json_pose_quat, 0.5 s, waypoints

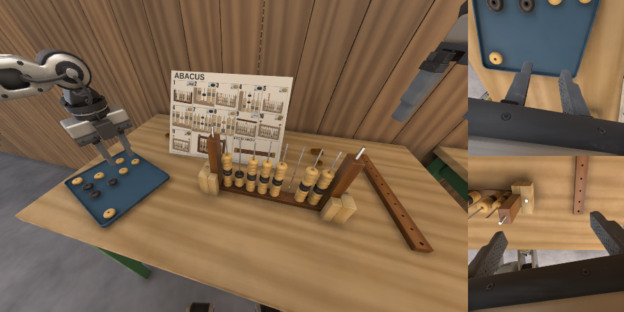R 370 -330 285, 0 0 -100, 0 -100 0, 110. L 437 315 124, 0 -1 -100, 79 -61 1, 36. Base. Head 1 41. Camera 124 2 400, 76 2 -66, 2 -100 0
{"right": {"position": [0.370, -0.330, 0.285], "rotation": [0.000, -1.000, 0.000, 0.000], "gripper": 0.110}, "left": {"position": [0.437, 0.315, 0.124], "rotation": [0.003, 0.898, 0.440, 0.000], "gripper": 0.036}, "base": [0.000, 0.000, 0.000], "head": [0.020, 0.715]}

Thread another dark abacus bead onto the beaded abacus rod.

{"right": {"position": [0.370, -0.330, 0.286]}, "left": {"position": [0.439, 0.395, 0.062], "rotation": [0.001, 0.898, 0.440, 0.000]}}
